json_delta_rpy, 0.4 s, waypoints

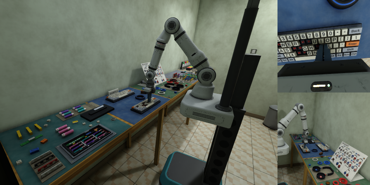R 446 55 44, 0 -1 -100, -18 -98 1, 2. Base. Camera 35 1050 523, 43 -83 -36, -88 -47 3

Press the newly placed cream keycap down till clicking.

{"arm": {"position": {"x": 3.9, "y": -4.8, "z": 36.2}, "rotation": {"roll": 0.6, "pitch": 0.0, "yaw": 1.3}, "grip": 0.22}}
